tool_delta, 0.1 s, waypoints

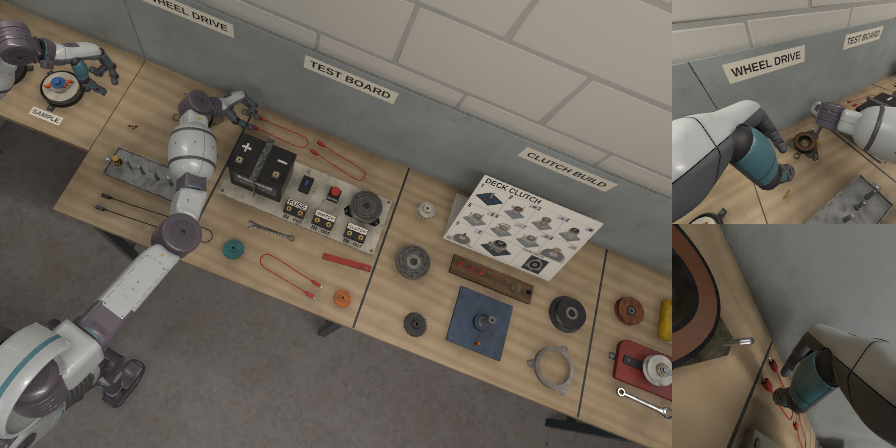R -70 1542 874, 64 73 -23, 40 -6 92, 12, tips 22 36 154, 23 80 155, 8 55 93. L -483 1290 814, 33 91 -26, -58 -2 -81, 11, tips 21 -36 153, 23 -80 155, 9 -54 93. Base. Camera 1585, 14 94 30, 99 -15 0

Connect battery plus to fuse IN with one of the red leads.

R505498509500499500499t500501499i500500500m500500499 L501500500500499500499t500500500i500500500m500500500 B500500500
